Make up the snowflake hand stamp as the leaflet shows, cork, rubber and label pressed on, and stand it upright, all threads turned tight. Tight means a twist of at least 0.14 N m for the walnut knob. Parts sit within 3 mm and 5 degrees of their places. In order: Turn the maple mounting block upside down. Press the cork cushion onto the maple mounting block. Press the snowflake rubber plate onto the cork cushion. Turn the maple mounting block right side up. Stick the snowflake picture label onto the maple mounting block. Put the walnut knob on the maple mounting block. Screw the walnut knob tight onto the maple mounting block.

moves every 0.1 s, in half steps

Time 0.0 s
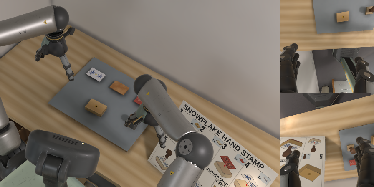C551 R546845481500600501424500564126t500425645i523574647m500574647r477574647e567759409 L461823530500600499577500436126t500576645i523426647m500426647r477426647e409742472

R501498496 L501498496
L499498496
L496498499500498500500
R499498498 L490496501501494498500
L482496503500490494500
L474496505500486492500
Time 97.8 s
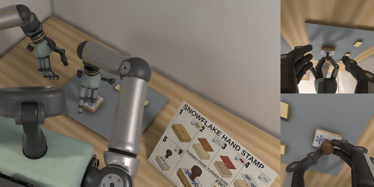C551 R493880546500600500486500401020t500481643i523517645m500518645r477597634e528774485 L458866562550582472549500587068t500544645i523458647m500458646r477458647e375784520

Rm500488496r500494505
Rt500513495m500488496r500493505
R500500496t500512496m500489497r500493504
R500504496i500491497m500490497r500496503
R502504498500526500500t500511496r500496502
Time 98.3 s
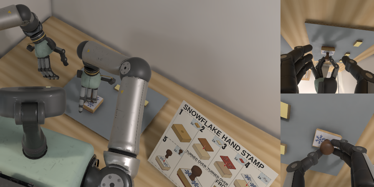C551 R493880546500600500485500401020t500481643i523517645m500518646r477588641e528774486 L458866562550582472549500587068t500544645i523458647m500458646r477458647e375784520

R502504500500564500500r500496502
R504504500500590500500i500492497m500491497r500499501
R504504500500602500500t500511496r500497501
R504504498500606500500t500510497i500493498r500498501
R504502496500608500500r500500499
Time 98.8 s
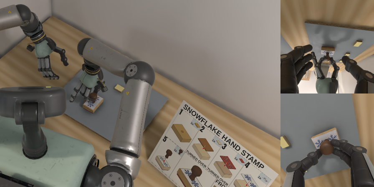C551 R494880547500600500419501441020t500480643i523516645m500518646r477583643e532781488 L458866562550582472549500587068t500544645i523458647m500458646r477458647e375784520

R505504494500606500500r500498501
R502504496500608500500e509532507
R504504496500608500500i500494498m500493498r500496502e504518504
R503504494500608502500e506514503
R501504492500606502500t500510497i500495498e502508502
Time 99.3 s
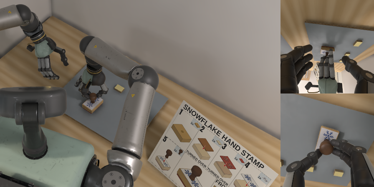C551 R496880547500600501406500534020t500480644i523516645m500518646r477580644e536786489 L458866562550582472549500587068t500544645i523458647m500458646r477458647e375784520

R501504490498608500500r500498501e500502500
R499504490500608500500e500504502
R497504492500608500500t500509497m500494498e502504500
R499504492500604500500t500504499i500498499m500497499e502510502
R499504492500596502500t500499500i500500501m500501500r500501499e510520503
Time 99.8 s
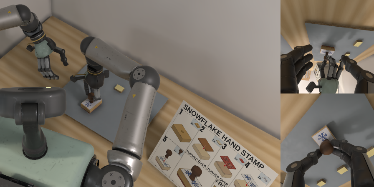C551 R496880546501600500467500594020t500480644i523516645m500518646r477578645e537786488 L458866562550582472549500587068t500544645i523458647m500458646r477458647e374784520

R499504494500568502500i500501500
R500504496500528500500t500499500
Rt500499500i500501500m500501500r500501500
Rt500499500i500502500m500502500
Rt500494500i500507500m500506500r500504498
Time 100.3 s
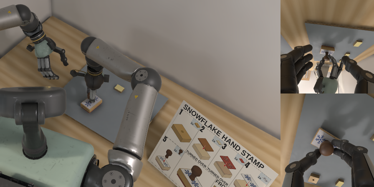C551 R496880545500600500506500600025t500477644i523519646m500521646r477580644e538788489 L458866562550582472549500587068t500544645i523458647m500458646r477458647e374784520

Rt500489500i500512500m500510500r500513492
Rt500488501i500510501r500514492
R500498500500484500500m500506501r500515490
R500496502500448500500t500498501r500511492
R498496504502418500500r500505496
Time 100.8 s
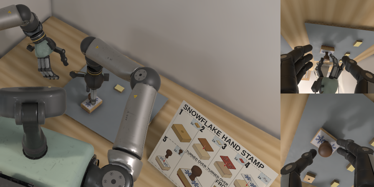C551 R495880546500600500489500599047t500466645i523530647m500531647r477597634e537787489 L458866562550582472549500587068t500544645i523458647m500458646r477458647e374784520

R496496504502402502500i500501500r500504497e478476498
R494496503500396502500t500501500r500503497
R494494501500394500500r500503497
R494496501500398500500r500504497
R494496499500398500500e472474495
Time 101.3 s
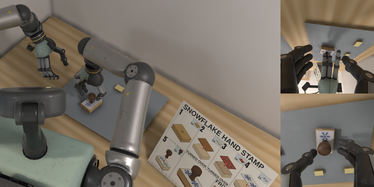C551 R494880547500600500417500556046t500467645i523531647m500531647r477599632e532781488 L458866562550582472549500587068t500544645i523458647m500458646r477458647e374784520

R494496497500396502500r500502498
R495496493500394502500r500501499
R495498493502396500500e486488497
R495498493502398500500e494500501
R497498492500398502500
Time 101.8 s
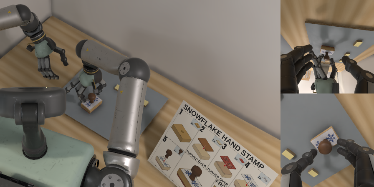C551 R492879547500600500411500455046t500467645i523531647m500531647r477602629e528775486 L458866562550582472549500587068t500544645i523458647m500458646r477458647e375784520

R499498492500396502500e496498500
R499498492500394500500e500506502
R499498492500396500500e502506502
R501498492500400500500t500504500i500497500m500496500e496498500
R503498492500404502500t500507500i500493500m500493500e498498498
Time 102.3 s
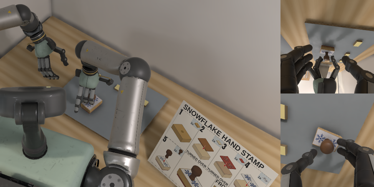C551 R491879545500600500478500402046t500467645i523531647m500531647r477603629e528774486 L458866562550582472549500587068t500544645i523458647m500458646r477458647e375784520

R503498492500424502500t500510500i500490500m500490500e498500500
R502498496500462500500t500511500i500489500m500489500e498502502
Rt500512500i500489500m500489500
Rt500504499i500497499m500496499r500499501
R500498498502500500500t500509496i500495497m500492496r500495504
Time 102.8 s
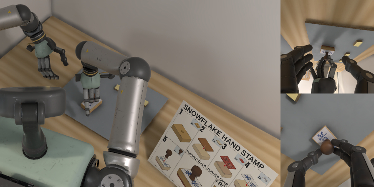C551 R491879545500600500522500402023t500479646i523518647m500520648r477602629e528773485 L458866562550582472549500587068t500544645i523458647m500458646r477458647e375784520

Rt500513494i500492496m500488495r500494505
Rt500512495i500493497m500489496r500494505
Rt500514495i500491498m500487496r500494505
R502498496i500490497m500486496r500494505
R502502496r500493505
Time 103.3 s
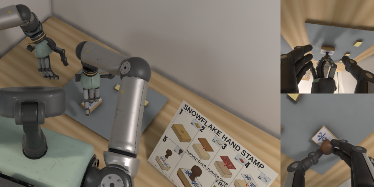C551 R491879545500600500522500402020t500481644i523516646m500519646r477594636e528773485 L458866562550582472549500587068t500544645i523458647m500458646r477458647e375784520

R500506496500504500500i500491497r500494504
R500506498500536500500t500515494i500491497
R502506500500572500500t500518493i500489497m500485495r500496502
R502506500500592500500t500520492i500488496m500484494r500496502
R502506500498604500500t500521491i500487495m500483493r500496502
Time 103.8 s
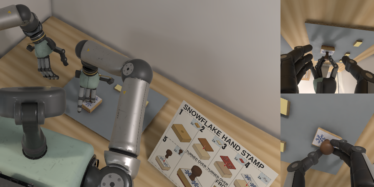C551 R491880546500600501487501401020t500481644i523515645m500518646r477586641e530778487 L458866562550582472549500587068t500544645i523458647m500458646r477458647e375784520

R504506498498608500500r500496502
R504506498500608500500m500483494r500496502e509532509
R504506496500606500500
R505504494498608500500r500497501
R505506492498608500500e507528507
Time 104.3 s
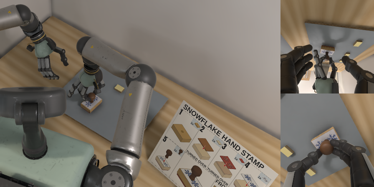C551 R492879547500600501410500456019t500481644i523515645m500518646r477581644e534785489 L458866562550582472549500587068t500544645i523458647m500458646r477458647e374784520

R505506494500608500500r500497501e504516504
R505506494500606500500e500506502
R503506492500608500500e502508502
R501504492500608500500e500506502
R501506492500608500500e500502500
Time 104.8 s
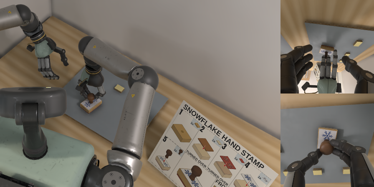C551 R494880546501600501419500559019t500481644i523515645m500518646r477578645e536786489 L458866562550582472549500587068t500544645i523458647m500458646r477458647e375784520

R499506490500606502500e502506502
R499506490500604502500e502506502
R497506492500602502500e506514503
R495506491500592500500e506522505
R497508494500558500500
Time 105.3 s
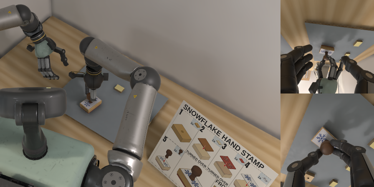C551 R495879545500600500500500600019t500481644i523515646m500518646r477578645e537787488 L458866561550582472549500587068t500544645i523458647m500458646r477458647e375784520

R496508498500524500500
hold
R500506498
Rt500516494i500490497m500486495
R500504498t500506498i500496499m500494498
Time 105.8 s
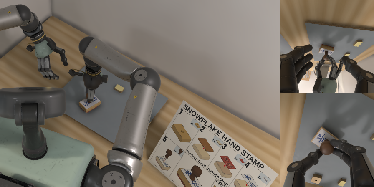C551 R494880545500600500510500599019t500481644i523515646m500518646r477578645e537788489 L458866562550582472549500587068t500544645i523458647m500458646r477458647e375784520

R500500498t500499500i500501500m500501500
hold
Ri500501500m500501500
Rt500500499i500501500m500501500
Rt500498500i500503500m500503500
Rt500494500i500508500m500507500r500507497
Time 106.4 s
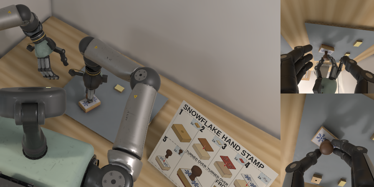C551 R494880545500600500510500599026t500477644i523519646m500521647r477578645e538788489 L458866562550582472549500587068t500544645i523458647m500458646r477458647e375784520

Rt500488500i500513500m500510500r500514493
Rt500486500r500514492
Rt500493501i500506501m500505500r500513491
R500498496500496502500t500498501r500511492
R500496498500468502500r500509493
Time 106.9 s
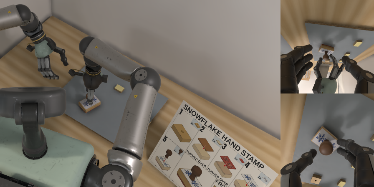C551 R494880545500600500507500600046t500466645i523531647m500530647r477599633e538788489 L458866562550582472549500587068t500544645i523458647m500458646r477458647e374784520

R498496500500432500500t500501500
R496496502502410500500r500502498
R496498500500402500500t500502500i500498500m500498500e478474496
R498498498500404500500t500505500i500495500m500495500
R498498498500412500500t500508500i500492500m500492500
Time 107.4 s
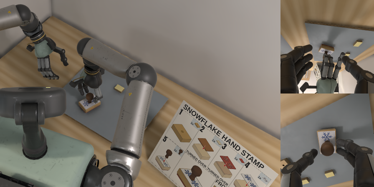C551 R493879546500600500430500571041t500469645i523528647m500528647r477600632e534782488 L458866562550582472549500587068t500544645i523458647m500458646r477458647e374784520

R498498498500444502500t500511500i500490500m500490500
R500500498500480500500t500512500i500489500m500489500
R502498498t500511500i500494500m500495500
Rt500500499i500494500m500500499
Rt500507497i500495498m500492497r500502498
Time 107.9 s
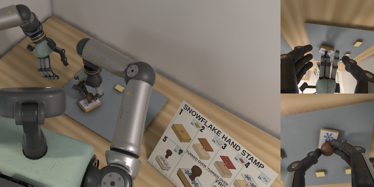C551 R493879546500600500419500559027t500478645i523516647m500522647r477600632e533781487 L458866562550582472549500587068t500544645i523458647m500458646r477458647e375784520

R500504496t500515494i500490496m500484495r500499501
R500506496500504500500t500522491i500486494m500479493r500496503
R502506496500534500500t500521491r500494505
R503504494500570500500t500521491m500479493r500493505e510522505
R503504494500590500500m500479492r500493505
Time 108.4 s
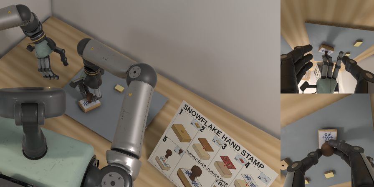C551 R493880545500600500443500582023t500480644i523512645m500521647r477592638e534783488 L458866562550582472549500587068t500544645i523458647m500458646r477458647e375784520

R503504492500600500500
R503504492500600500500r500495503e514528505
R503504492500590500500e508522505
R503504492500558500500r500496502
Rr500496502
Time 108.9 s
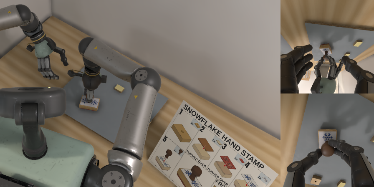C551 R493880544500600501509499600023t500481644i523512645m500521647r477585642e538788489 L458866562550582472549500587068t500544645i523458647m500458646r477458647e375784520

R502504496498506500500
Rm500478492r500496502
hold
Ri500490496r500496502
R502506496
R502510496
R503510494500512498500
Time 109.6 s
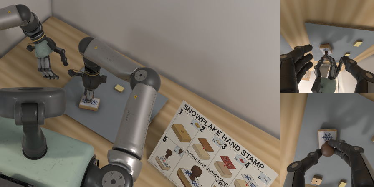C551 R493880544500600500510500599023t500480644i523511645m500521647r477580645e538788489 L458866562550582472549500587068t500544645i523458647m500458646r477458647e375784520

R503510494500524498500
R503510494500530500500
R503510494498530500500
R503510494498520500500
hold
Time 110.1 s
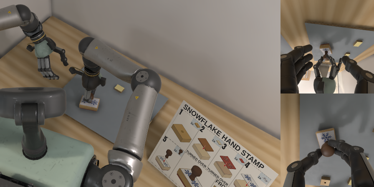C551 R493880544500600501530500595023t500481644i523511645m500521647r477579645e539790489 L458866562550582472549500587068t500544645i523458647m500458646r477458647e375784520

hold
R503506494t500517494i500493497m500482494r500499500e492496501
R503502494t500506498i500497499m500493498e490492501
Rt500499500i500501500m500499500r500501500e490492501
R502500496m500501500r500501500
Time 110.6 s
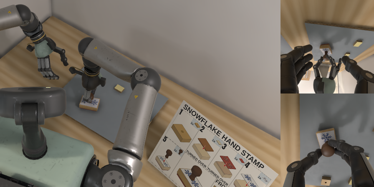C551 R493880544500600500530500595025t500480644i523511645m500523647r477579645e538788489 L458866562550582472549500587068t500544645i523458647m500458646r477458647e375784520

Rt500499500i500501500
R505496494i500501500
R504486496t500498500i500503500m500501500
R502472496t500493500i500510501m500505500r500506496
R500452496t500488500i500519501m500509499r500513493
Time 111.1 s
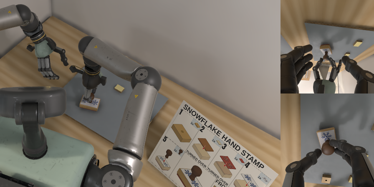C551 R493877544500600500531500595031t500477644i523516645m500525647r477580644e538786488 L458866562550582472549500587068t500544645i523458647m500458646r477458647e375784520

R500438496t500487500i500521501m500510499r500514492e485454488
R500432498t500487501i500516501m500511500r500513491e478442484
R500432498t500491500r500506495e480450484
R502446498t500495500m500504500r500504497e485466488
R502464496i500502500m500501500e486478495
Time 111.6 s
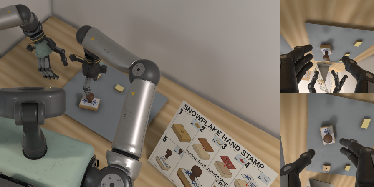C551 R493860544500600500531500595059t500461645i523537647m500538647r477595636e535773484 L458866562550582472549500587068t500544645i523458647m500458646r477458647e374784520

R502484496r500504496e490490499
Rr500504496
Rr500504497
R500498498
hold
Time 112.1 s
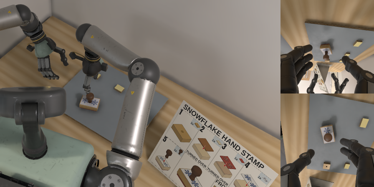C551 R493859544500600500531500595060t500461645i523538647m500538647r477598633e535771483 L458866562550582472549500587068t500544645i523458647m500458646r477458647e375784520

Rr500504496
Rr500504496
hold
Rr500502498
hold
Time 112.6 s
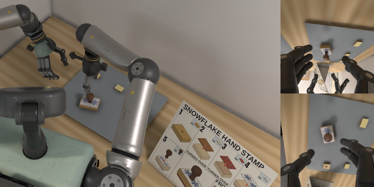C551 R493858544500600500531500595060t500461645i523538647m500538647r477598633e535771483 L458866562550582472549500587068t500544645i523458647m500458646r477458647e375784520

hold
Rr500502498
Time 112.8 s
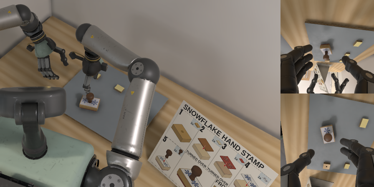C551 R493858544500600500531500595060t500461645i523538647m500538647r477597634e535771483 L458866562550582472549500587068t500544645i523458647m500458646r477458647e375784520

done
